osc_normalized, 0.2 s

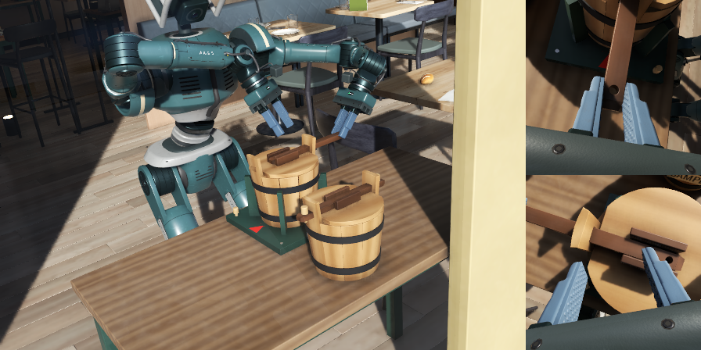R 429 35 253, 43 25 -87, 50 -86 0, 56. L 459 199 195, -1 -63 -77, -100 1 0, 19. Base. Camera 1583 -791 756, -77 49 -41, 58 81 -11

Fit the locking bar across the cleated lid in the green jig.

[0.000, 0.000, 0.000, 0.000, 0.000, 0.000, -0.01, -0.003, -0.120, -0.003, 0.000, 0.000, 0.000, 0.99, 0.000, 0.000, 0.000]
